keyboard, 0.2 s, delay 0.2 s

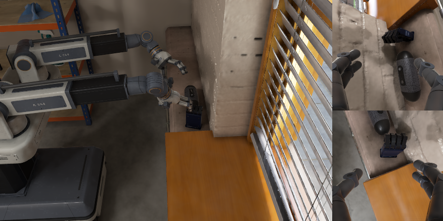R 17 891 1034, 36 84 41, 92 -25 -29, 90, tips 0 -54 145, 12 53 147, -12 53 146. L 16 881 1234, 58 55 -60, -59 79 15, 96, tips 0 57 145, 12 -56 147, -12 -56 147. Camera 1074, -3 66 75, 100 4 0

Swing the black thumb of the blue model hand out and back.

esc
